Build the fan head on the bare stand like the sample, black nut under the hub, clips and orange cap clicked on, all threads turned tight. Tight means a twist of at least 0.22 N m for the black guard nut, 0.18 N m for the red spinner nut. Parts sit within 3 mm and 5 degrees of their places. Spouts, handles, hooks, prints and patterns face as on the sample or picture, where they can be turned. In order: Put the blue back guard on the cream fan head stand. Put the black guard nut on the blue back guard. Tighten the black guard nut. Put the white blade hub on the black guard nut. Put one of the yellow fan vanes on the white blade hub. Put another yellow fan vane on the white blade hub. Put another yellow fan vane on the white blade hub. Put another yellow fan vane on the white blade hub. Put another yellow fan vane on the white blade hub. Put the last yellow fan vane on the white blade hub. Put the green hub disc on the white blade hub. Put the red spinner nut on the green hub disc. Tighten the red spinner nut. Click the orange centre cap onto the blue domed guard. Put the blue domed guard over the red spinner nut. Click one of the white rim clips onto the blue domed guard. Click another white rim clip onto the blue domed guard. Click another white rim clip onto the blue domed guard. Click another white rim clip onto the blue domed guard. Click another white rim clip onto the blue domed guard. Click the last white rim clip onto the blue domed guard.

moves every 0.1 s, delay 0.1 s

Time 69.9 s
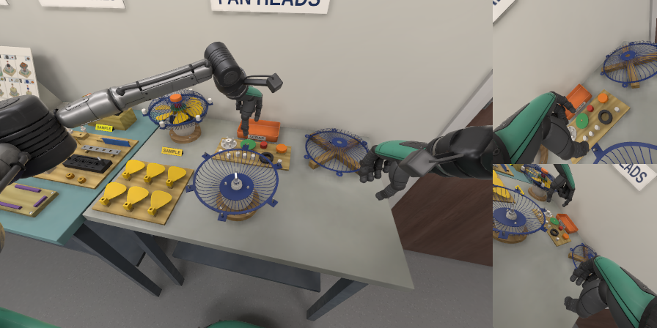C546 R565584318500600500481500598030t515524625i521569626m504570626r488570622l473572609e625543229 L505587376500600499458500409040t515491624i515415625m506457574r490460566l478461560e418544310 E513542

L526548508501498500500e528516504
L517548505501499500500e521518501
L510545502e513518498
L503535501
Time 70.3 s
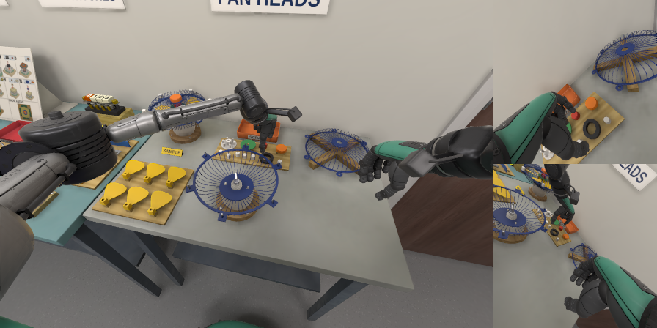C546 R565584318500600500481500598030t515524625i521569626m504570626r488570622l473572609e624543229 L515607379500600500460500408040t515491624i515415625m506457574r490460566l478461560e431551313 E513542

L500523501
L499511501
L499504499
hold
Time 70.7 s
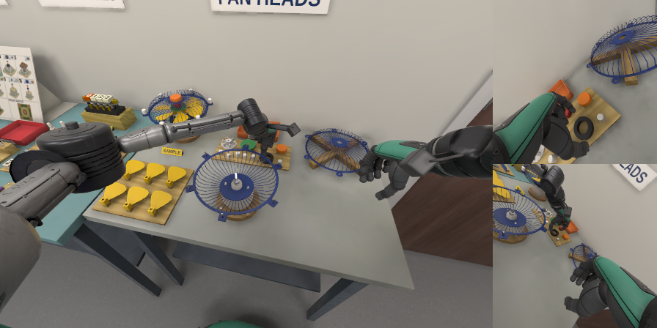C546 R565584318500600500481500598030t515524625i521569626m504570626r488570622l473572609e625543229 L516615380501600500460500408040t515491624i515415625m506457574r490460566l478461560e434556312 E513542

L500500500500499500500
L500499500
hold
L500500500
L499506501
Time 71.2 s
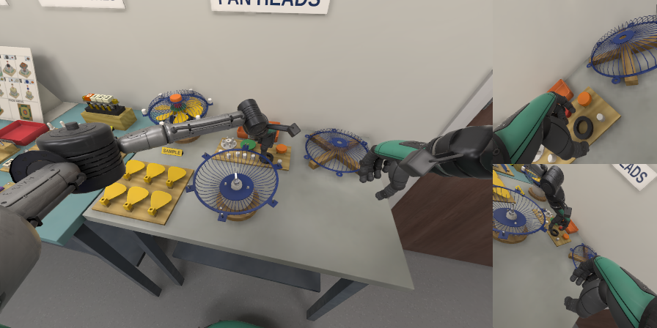C546 R565584318500600500481500598030t515524625i521569626m504570626r488570622l473572609e625543229 L516615379501600500461500408040t515491624i515415625m506457574r490460566l478461560e434556312 E513542

L499512501
L499513501
L500511500
L500507499
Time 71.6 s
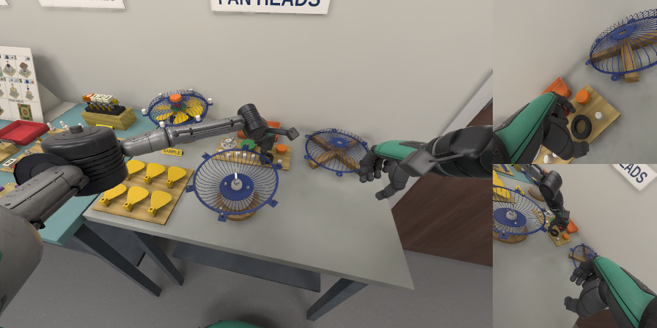C546 R565584318500600500481500598030t515524625i521569626m504570626r488570622l473572609e625543229 L515619380501600500461500408040t515491624i515415625m506457574r490460566l478461560e434558311 E513542

hold
hold
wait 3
L499499500
hold
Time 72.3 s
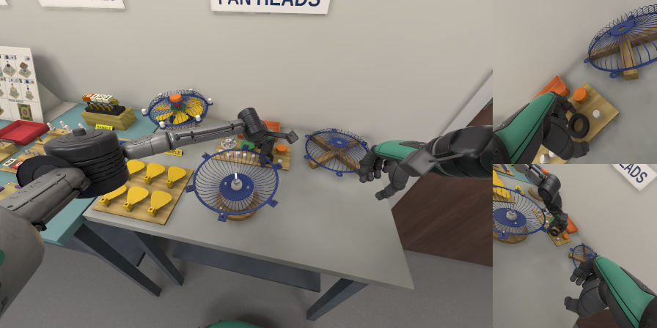C546 R565584318500600500481500598030t515524625i521569626m504570626r488570622l473572609e625543229 L515621380501600500461500408040t515491624i515415625m506457574r490460566l478461560e434559311 E513542

hold
hold
L501500500
hold
L501500500
